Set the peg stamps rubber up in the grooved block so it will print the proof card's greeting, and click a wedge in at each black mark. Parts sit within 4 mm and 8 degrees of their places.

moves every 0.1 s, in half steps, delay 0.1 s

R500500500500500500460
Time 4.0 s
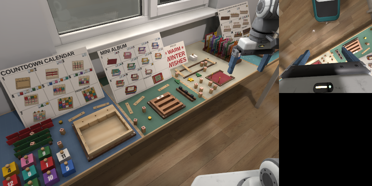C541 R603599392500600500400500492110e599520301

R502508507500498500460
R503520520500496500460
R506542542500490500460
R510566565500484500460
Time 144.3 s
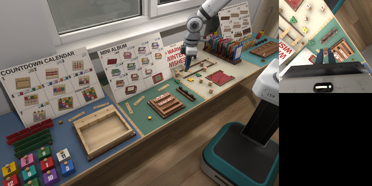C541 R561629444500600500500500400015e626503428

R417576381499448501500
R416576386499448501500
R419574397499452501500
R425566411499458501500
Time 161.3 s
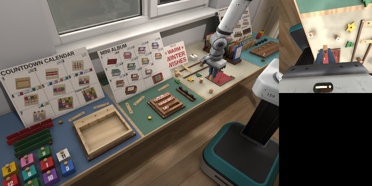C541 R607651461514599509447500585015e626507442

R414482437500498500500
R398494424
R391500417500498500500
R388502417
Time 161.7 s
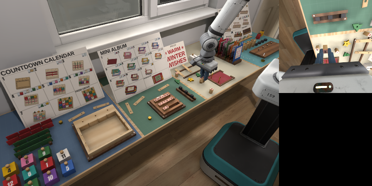C541 R588647447515598510446500584015e622507431

R388504417
R388508417499498501500
R388516417
R391522420
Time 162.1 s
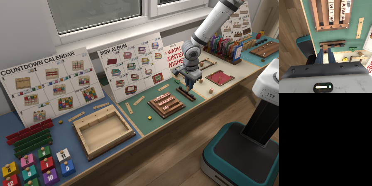C541 R563649429515598510445500584015e611514420

R398526427499498501500
R411526437
R437520456
R461512474
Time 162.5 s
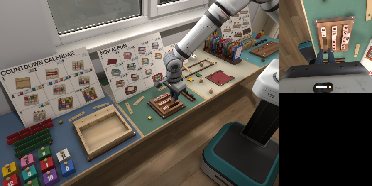C541 R543654414515598510445500583015e599527411

R483506489
R494502497
hold
hold
R501508501
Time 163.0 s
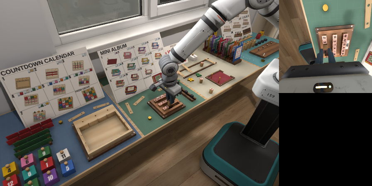C541 R539655412514598510445500583015e596531409

R500514500
R500520500
R500522500
R499522499
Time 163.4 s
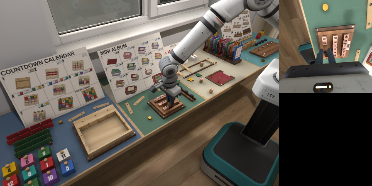C541 R539657412515598510445500583015e595533409

R499520499
R499520499
R499518501
R499510499
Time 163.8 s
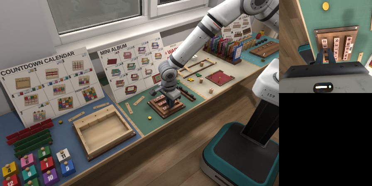C541 R539662411515598510445500583015e593536409

R500504500
R500502500
hold
hold
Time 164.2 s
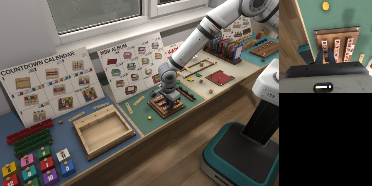C541 R539664411515598510445500583015e593537409

R500500500500500500512
hold
hold
hold
hold
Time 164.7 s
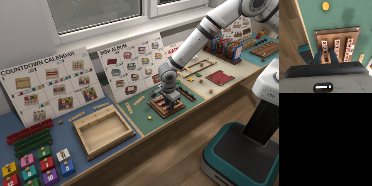C541 R539664411515598510445500583027e593537409

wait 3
R501486501
R506468503
R511442505500498500500
R520418511500496500503
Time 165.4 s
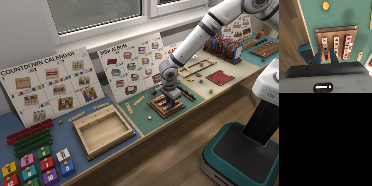C541 R540659412514598510444500583027e594535409

R537400522500492500500
R553390532500488500500
R566392541501486499500
R573400548501486499500
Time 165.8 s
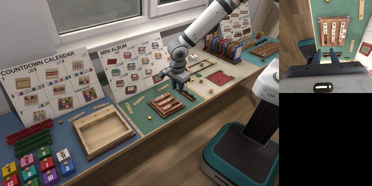C541 R549637417513599511439500579030e607518411

R577408555501484499500
R582414562500482497500
R585426573500482497500
R586440583501480499500
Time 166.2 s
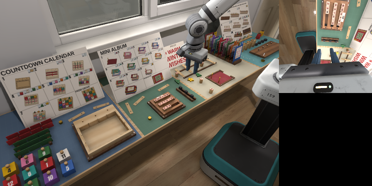C541 R566618429512599512429500571030e627502416

R584456595501478499500
R581472603501478499500
R573486612501478499500
R567494618501476499500
